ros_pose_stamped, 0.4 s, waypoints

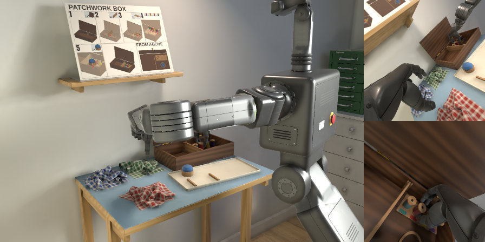R 567 -213 56, 12 -3 -99, 96 -24 12, 32, tips 15 23 125, 24 70 126, 6 70 125, -10 40 65, -22 40 58. L 462 278 201, 25 -23 -94, -69 64 -34, 73, tips 15 -2 125, 24 -90 126, 6 -91 125, -10 -40 66, -21 -39 60. Base. Camera -393 1082 604, 62 -74 -26, -77 -64 -2
right_pose: {position: {x: 0.5672, y: -0.2131, z: 0.0559}, orientation: {x: 0.786, y: 0.615, z: 0.038, w: 0.047}}
right_gripper: {position: 0.0319}
right_thumb: {thumb_x: 0.0152, thumb_y: 0.0231, thumb_z: 0.1248}
right_index: {index_x: 0.0238, index_y: 0.0702, index_z: 0.1258}
right_middle: {middle_x: 0.0063, middle_y: 0.0698, middle_z: 0.1251}
right_ring: {ring_x: -0.0097, ring_y: 0.0403, ring_z: 0.0653}
right_little: {little_x: -0.0217, little_y: 0.0397, little_z: 0.0578}
left_pose: {position: {x: 0.4625, y: 0.2777, z: 0.2010}, orientation: {x: -0.396, y: 0.902, z: -0.156, w: 0.069}}
left_gripper: {position: 0.0732}
left_thumb: {thumb_x: 0.0154, thumb_y: -0.0024, thumb_z: 0.1245}
left_index: {index_x: 0.0238, index_y: -0.0904, index_z: 0.1257}
left_middle: {middle_x: 0.0064, middle_y: -0.0909, middle_z: 0.1253}
left_ring: {ring_x: -0.0098, ring_y: -0.0400, ring_z: 0.0660}
left_little: {little_x: -0.0211, little_y: -0.0387, little_z: 0.0598}
base: {forward: 0.0000, left: 0.0000, turn_left: 0.000}

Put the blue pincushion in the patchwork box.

right_pose: {position: {x: 0.5667, y: -0.2125, z: 0.0620}, orientation: {x: 0.786, y: 0.615, z: 0.038, w: 0.047}}
right_gripper: {position: 0.0321}
right_thumb: {thumb_x: 0.0146, thumb_y: 0.0228, thumb_z: 0.1248}
right_index: {index_x: 0.0238, index_y: 0.0701, index_z: 0.1258}
right_middle: {middle_x: 0.0064, middle_y: 0.0699, middle_z: 0.1251}
right_ring: {ring_x: -0.0098, ring_y: 0.0404, ring_z: 0.0658}
right_little: {little_x: -0.0208, little_y: 0.0388, little_z: 0.0597}
left_pose: {position: {x: 0.4624, y: 0.2776, z: 0.2011}, orientation: {x: -0.396, y: 0.902, z: -0.157, w: 0.069}}
left_gripper: {position: 0.0733}
left_thumb: {thumb_x: 0.0155, thumb_y: -0.0025, thumb_z: 0.1244}
left_index: {index_x: 0.0237, index_y: -0.0906, index_z: 0.1257}
left_middle: {middle_x: 0.0064, middle_y: -0.0913, middle_z: 0.1253}
left_ring: {ring_x: -0.0098, ring_y: -0.0399, ring_z: 0.0660}
left_little: {little_x: -0.0208, little_y: -0.0387, little_z: 0.0598}
